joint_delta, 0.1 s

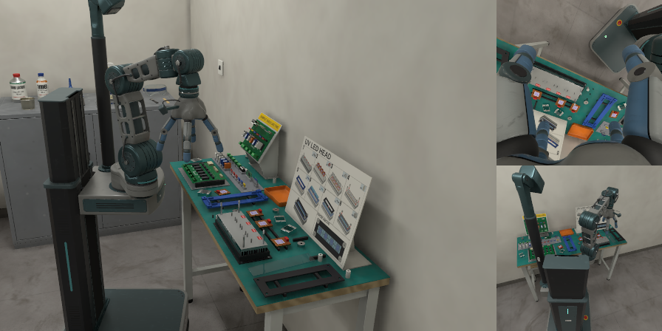R joints 63 -27 -19 99 0 100 -125, 316 -278 331, 0 0 -100, 1 100 0, 160, tips 0 -93 158, 93 0 158, 0 93 158, -93 0 158. Torso joints 536. Base. Camera 446 -1643 792, 4 93 -36, 100 -3 3

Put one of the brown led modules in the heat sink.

R461500479574501447583483t500512500i488500500m500488500r512500500 B500500500
